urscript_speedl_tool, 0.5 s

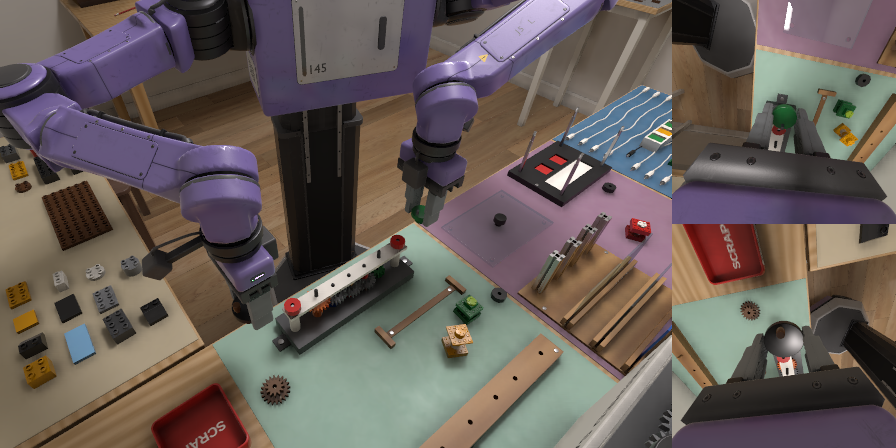R -118 479 324, 0 100 0, -61 1 79, 50. L 145 479 510, 0 100 0, 61 0 -79, 32. Base. Camera 1404, 0 71 71, 100 0 0

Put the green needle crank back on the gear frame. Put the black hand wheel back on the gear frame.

speedl(in_tool([-0.156, -0.017, 0.009, 0.00, 0.00, 0.00]), a=5) # right
rq_move(147) # right
speedl(in_tool([-0.138, 0.000, 0.007, 0.00, 0.00, 0.00]), a=5) # left
rq_move(195) # left
set_base([0.000, 0.000, 0.000])
